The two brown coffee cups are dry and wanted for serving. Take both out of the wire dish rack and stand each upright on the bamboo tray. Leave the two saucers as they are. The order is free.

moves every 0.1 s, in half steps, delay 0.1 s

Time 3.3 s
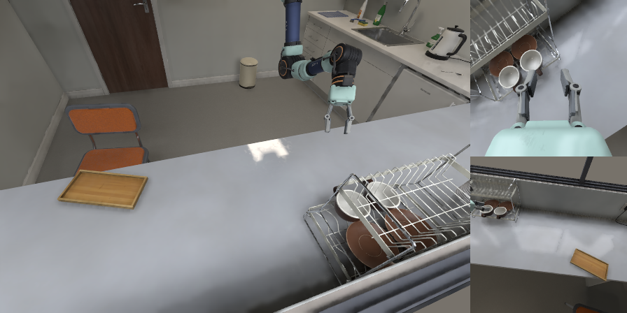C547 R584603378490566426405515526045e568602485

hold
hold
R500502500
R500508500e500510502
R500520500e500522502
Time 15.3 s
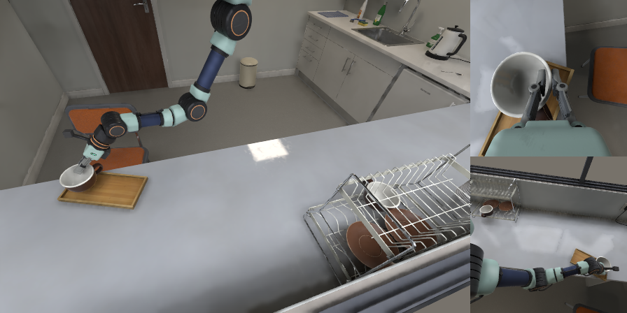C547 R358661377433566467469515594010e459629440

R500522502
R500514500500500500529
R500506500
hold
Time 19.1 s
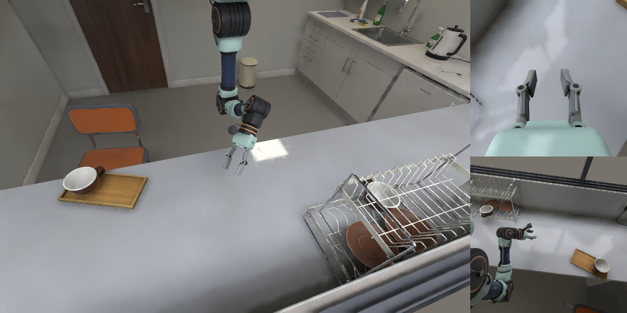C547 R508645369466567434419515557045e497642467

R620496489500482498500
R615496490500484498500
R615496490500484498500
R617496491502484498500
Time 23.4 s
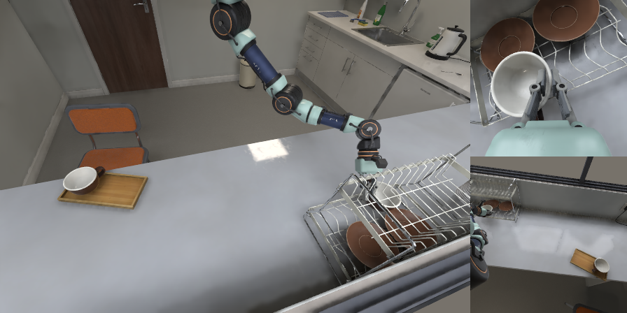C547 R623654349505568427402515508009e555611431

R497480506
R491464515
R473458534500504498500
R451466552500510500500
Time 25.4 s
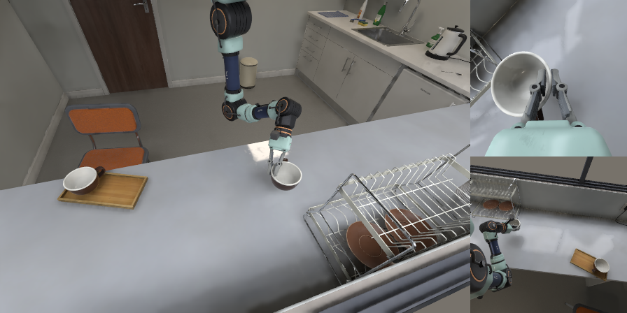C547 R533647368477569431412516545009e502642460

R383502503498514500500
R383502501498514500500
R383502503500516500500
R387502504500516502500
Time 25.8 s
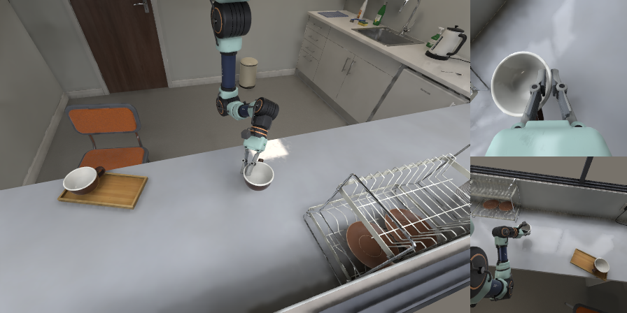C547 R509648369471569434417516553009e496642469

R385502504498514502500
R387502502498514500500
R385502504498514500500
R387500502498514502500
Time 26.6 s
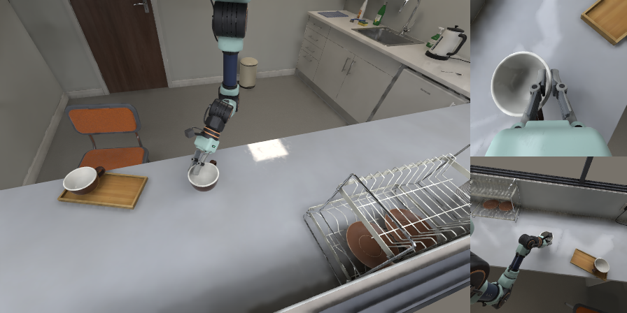C547 R464649370459569440428516567009e498642474

R385502504500514502500
R383502503500514500500
R385500504500514500500
R387500502500514502500
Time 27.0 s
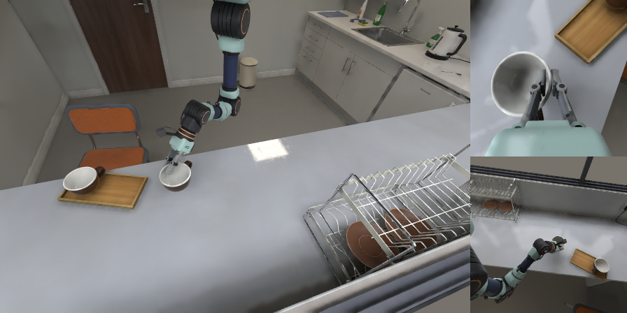C547 R438650371453569445435515575009e496642465

R387502504498514502500
R385502504498514500500
R385502504500516500500
R385502502500516502500
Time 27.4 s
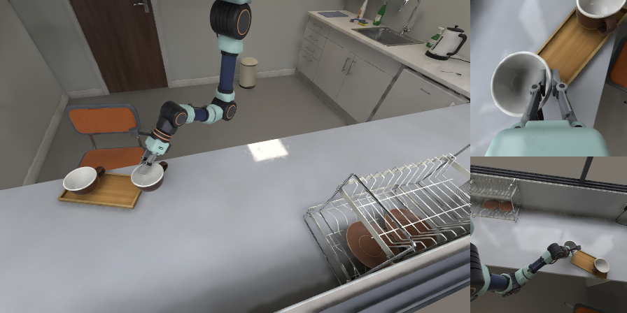C547 R417651372448569449442515580009e491642458

R389508504498514502500
R395516504498512500500
R419518505500510500500
R442516503500508500500
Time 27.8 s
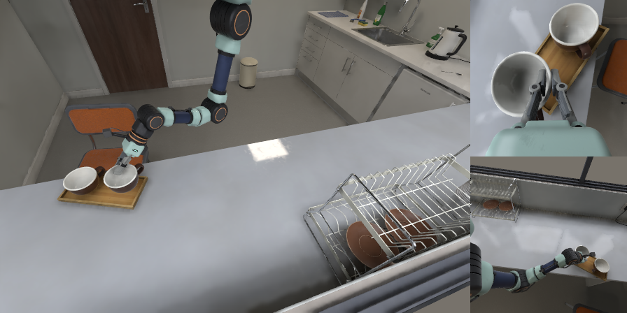C547 R395654372444569454449515585009e481639450

R470510501
R488502501
hold
hold
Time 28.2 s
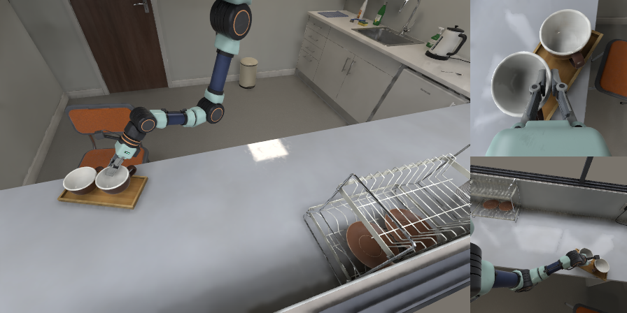C547 R389656373442569456452515586009e477638448

hold
hold
R500498498
R498498498498500500500
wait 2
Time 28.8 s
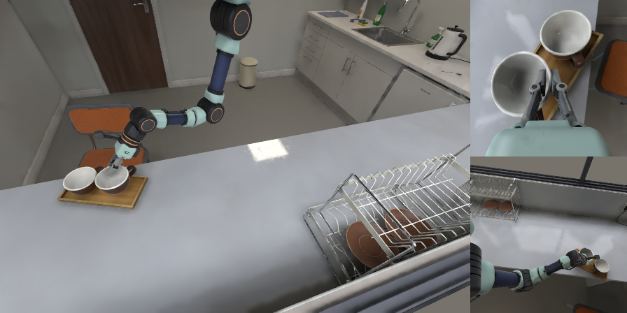C547 R389656372442568455452515586009e477638448

hold
R500514500
R498530500
R498536500
R498530500
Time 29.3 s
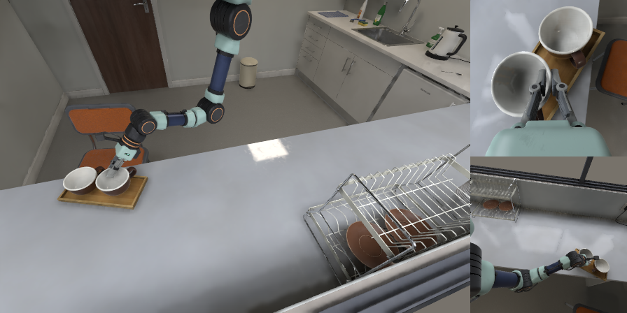C547 R389660372442568455452515586009e477638448

R498522500
R498514500500500500530
hold
hold
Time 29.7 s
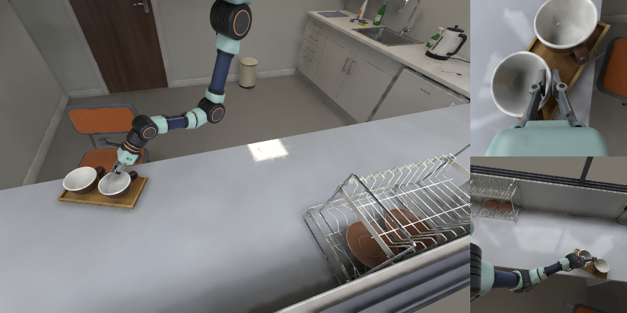C547 R388664372442568455452515586013e478638449

R502500500
hold
hold
hold
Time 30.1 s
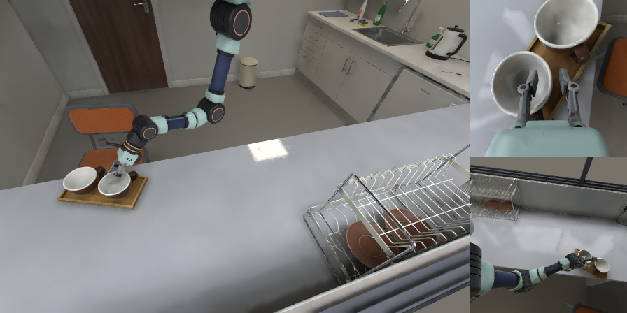C547 R388665372442568455452515586039e478638449

hold
R511476509500500500503
R524450520500500500505
R534434527
R537426530500500500522
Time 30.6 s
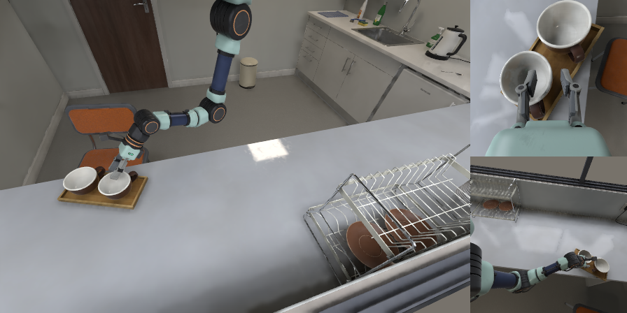C547 R393656376442568455452515586045e480639451

R543416532
R547416534500500498530
R541426532
R532440527
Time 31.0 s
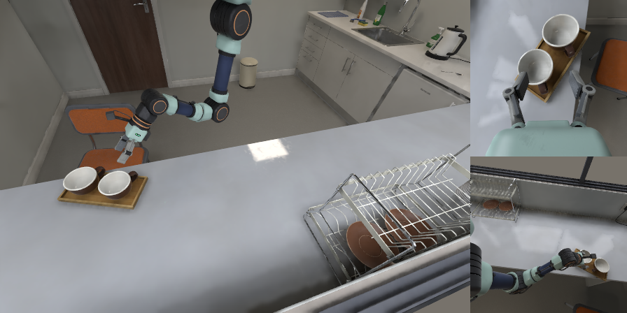C547 R402639383442568455452516586080e483640453

R519464516502500500500
hold
hold
hold
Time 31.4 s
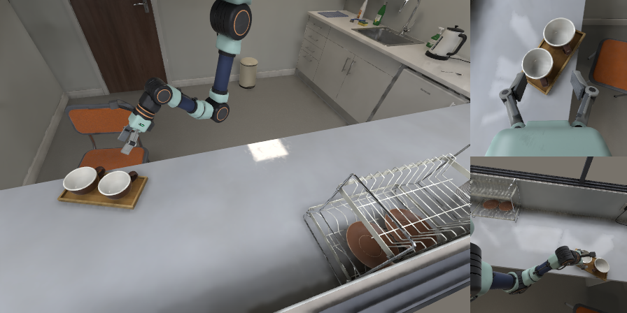C547 R404634385442568456452515586080e483640453

hold
hold
hold
hold
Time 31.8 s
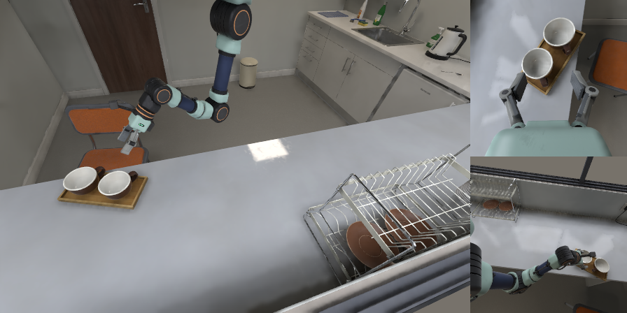C547 R404634385442568456452515586080e483640453

hold
hold
hold
hold
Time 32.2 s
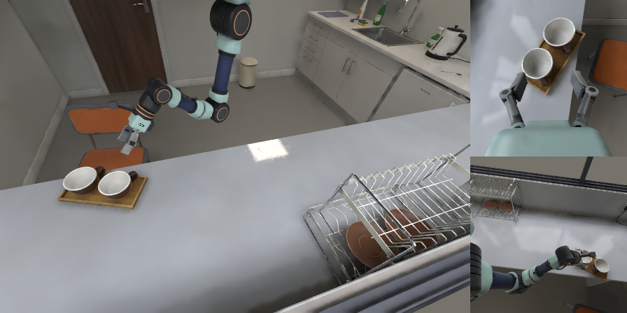C547 R404634385442568456452515586080e483640453

done
